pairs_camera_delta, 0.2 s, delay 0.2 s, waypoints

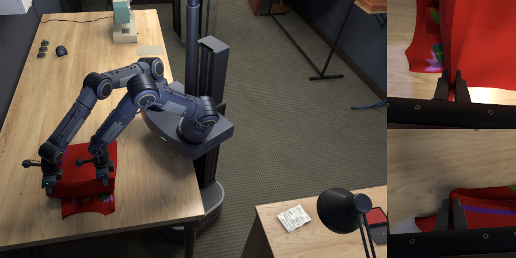R -608 256 1258, -31 75 58, -21 -65 73, 4. L -382 231 1297, -6 75 66, -19 -65 73, 8. Base. Camera 1980, 4 -70 -71

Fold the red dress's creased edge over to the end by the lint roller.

R: position x=-1 y=+21 z=+16 rotation rx=+0.1 ry=-0.8 rz=+0.8 grip=+1 | L: position x=+1 y=+21 z=+17 rotation rx=-0.4 ry=+0.4 rz=+0.1 grip=-3 | base forward=+0 left=+0 turn_left=+0.0
